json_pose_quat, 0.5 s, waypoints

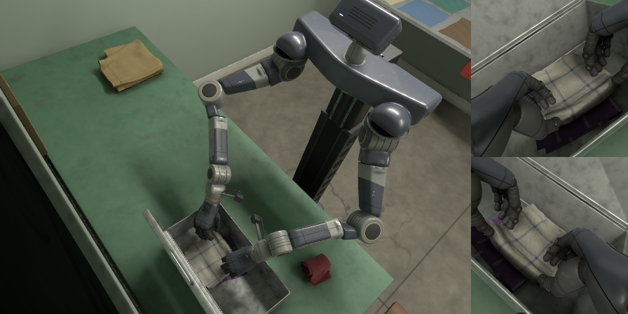R 582 27 851, -8 28 -96, 97 25 -1, 22, tips 15 28 125, 21 65 125, 4 65 126, -13 65 121, -28 68 109. L 589 147 853, -8 -26 -96, -97 24 1, 22, tips 15 -28 125, 21 -65 125, 4 -65 125, -12 -66 121, -27 -68 109. Base. Camera 934 405 2041, -43 -41 -80, -77 63 10
{"right": {"position": [0.582, 0.027, 0.851], "rotation": [0.120, -0.607, -0.780, -0.089], "gripper": 0.022, "thumb": [0.015, 0.028, 0.125], "index": [0.021, 0.065, 0.125], "middle": [0.004, 0.065, 0.126], "ring": [-0.013, 0.065, 0.121], "little": [-0.028, 0.068, 0.109]}, "left": {"position": [0.589, 0.147, 0.853], "rotation": [0.111, 0.612, -0.779, 0.078], "gripper": 0.022, "thumb": [0.015, -0.028, 0.125], "index": [0.021, -0.065, 0.125], "middle": [0.004, -0.065, 0.125], "ring": [-0.012, -0.066, 0.121], "little": [-0.027, -0.068, 0.109]}, "base": [0.000, 0.000, 0.000]}

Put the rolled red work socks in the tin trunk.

{"right": {"position": [0.575, 0.027, 0.856], "rotation": [0.133, -0.609, -0.778, -0.079], "gripper": 0.030, "thumb": [0.015, 0.025, 0.125], "index": [0.021, 0.070, 0.125], "middle": [0.004, 0.069, 0.126], "ring": [-0.013, 0.070, 0.121], "little": [-0.028, 0.072, 0.109]}, "left": {"position": [0.581, 0.146, 0.857], "rotation": [0.124, 0.613, -0.777, 0.068], "gripper": 0.030, "thumb": [0.015, -0.025, 0.125], "index": [0.021, -0.069, 0.125], "middle": [0.004, -0.069, 0.125], "ring": [-0.012, -0.070, 0.121], "little": [-0.027, -0.071, 0.109]}}
